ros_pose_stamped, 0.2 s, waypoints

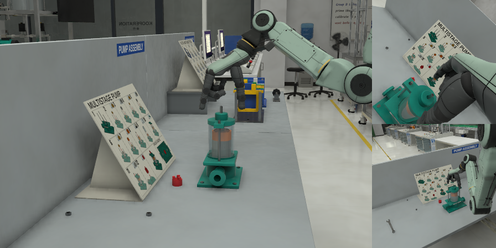R 573 -156 230, 4 1 -100, 96 29 4, 69, tips 19 -2 150, 24 116 151, 7 54 111, -13 49 80. Base. Camera 436 1216 448, 17 -96 -20, -98 -17 -1
pose: {position: {x: 0.5732, y: -0.1558, z: 0.2304}, orientation: {x: 0.597, y: 0.802, z: 0.014, w: 0.013}}
gripper: {position: 0.0687}
thumb: {thumb_x: 0.0192, thumb_y: -0.0024, thumb_z: 0.1498}
index: {index_x: 0.0241, index_y: 0.1165, index_z: 0.1512}
middle: {middle_x: 0.0066, middle_y: 0.0543, middle_z: 0.1112}
ring: {ring_x: -0.0134, ring_y: 0.0486, ring_z: 0.0798}
base: {forward: 0.0000, left: 0.0000, turn_left: 0.000}

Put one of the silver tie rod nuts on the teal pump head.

gripper: {position: 0.0826}
thumb: {thumb_x: 0.0192, thumb_y: -0.0133, thumb_z: 0.1477}
index: {index_x: 0.0196, index_y: 0.1254, index_z: 0.1481}
middle: {middle_x: 0.0078, middle_y: 0.0521, middle_z: 0.0922}
ring: {ring_x: -0.0133, ring_y: 0.0486, ring_z: 0.0799}
base: {forward: -0.0001, left: 0.0000, turn_left: 0.000}
